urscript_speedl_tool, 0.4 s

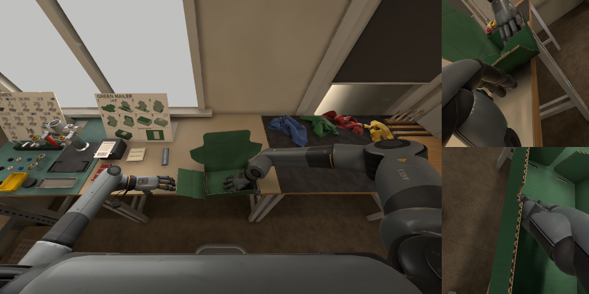R 117 720 290, 33 94 -8, -90 34 28, 28, tips 58 103 74, 33 144 96, 6 152 101, -22 144 97. L -289 708 276, 29 96 7, -92 29 -24, 96, tips 17 13 122, 29 -106 123, 6 -107 125, -18 -107 121. Base. Head 0 52. Camera 1548, 0 79 62, 100 0 0

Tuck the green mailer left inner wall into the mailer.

speedl(in_tool([0.000, 0.000, 0.000, 0.00, 0.00, 0.00]), a=5) # right
rq_move(220) # right
set_thumb([0.000, 0.000, 0.000]) # right
set_index([0.000, 0.000, 0.000]) # right
set_middle([-0.002, -0.003, 0.003]) # right
set_ring([0.000, 0.000, 0.000]) # right
speedl(in_tool([0.003, -0.120, -0.034, 0.13, 0.00, 0.01]), a=5) # left
rq_move(0) # left
set_thumb([0.000, 0.000, 0.000]) # left
set_index([0.000, 0.000, 0.000]) # left
set_middle([0.000, 0.000, 0.000]) # left
set_ring([0.000, 0.000, 0.000]) # left
set_base([0.000, 0.000, 0.000])
set_head([0.00, 0.00])
